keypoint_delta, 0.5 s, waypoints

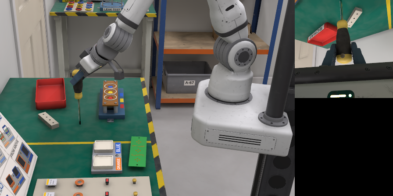R -209 517 1148, -60 74 28, -43 0 -90, 33. Base. Camera 691, 2 45 89, 100 -4 0

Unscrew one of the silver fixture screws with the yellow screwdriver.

R467485516554545439582546498 B500500500
